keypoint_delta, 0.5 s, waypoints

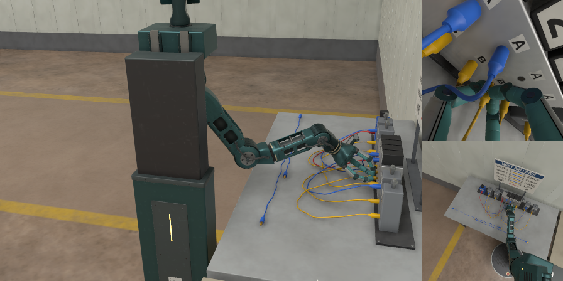R 544 812 1488, 76 50 -41, -19 -43 -88, 5, tips 0 -15 152, 3 1 146, -13 7 152. Base. Camera 874, -1 40 91, 100 4 0

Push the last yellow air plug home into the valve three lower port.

R500501499505510521496490480t500490500i519511506m491505500 B500500500
